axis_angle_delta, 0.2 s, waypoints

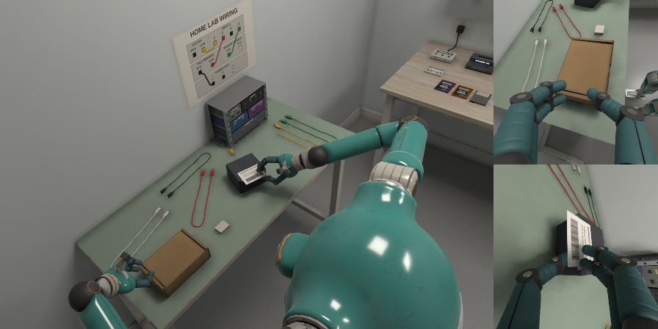R 481 -362 81, 82 24 -52, 57 -29 77, 14, tips 0 -15 145, 12 17 146, -12 13 147. L 563 180 128, 16 -69 -70, -98 -6 -17, 30, tips 0 25 145, 12 -22 146, -12 -22 146. Base. Camera -73 433 1077, 44 -56 -70, -84 -54 -9

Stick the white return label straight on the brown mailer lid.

right position: 0.0 0.0 0.1; gripper: 0.8; thumb: 0.0 0.4 0.0; index: 0.0 -0.4 0.0; middle: 0.0 0.0 -0.1
left position: 0.0 0.0 0.0; gripper: 2.0; thumb: 0.0 -0.1 0.0; index: 0.0 0.1 0.0; middle: 0.0 0.1 0.0
base: 0.0 0.0 0.0
